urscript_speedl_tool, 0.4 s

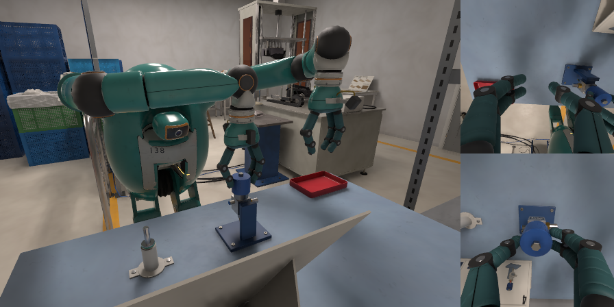R 25 263 559, 0 100 0, 85 0 52, 43, tips 0 -33 146, 12 27 147, -12 26 147. L 222 187 580, 0 100 0, -89 0 -45, 36, tips 0 27 146, 12 -26 147, -12 -26 147. Base. Camera 424, 0 33 94, 100 1 0

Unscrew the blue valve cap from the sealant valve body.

speedl(in_tool([0.000, -0.001, -0.001, 0.00, 0.00, -0.29]), a=5) # right
rq_move(206) # right
set_thumb([0.000, 0.048, -0.018]) # right
set_index([0.000, -0.037, -0.013]) # right
set_middle([0.000, -0.040, -0.015]) # right
speedl(in_tool([0.000, 0.000, 0.000, 0.00, 0.00, 0.00]), a=5) # left
rq_move(182) # left
set_thumb([0.000, 0.000, 0.000]) # left
set_index([0.000, 0.000, 0.000]) # left
set_middle([0.000, 0.000, 0.000]) # left
set_base([0.000, 0.000, 0.000])
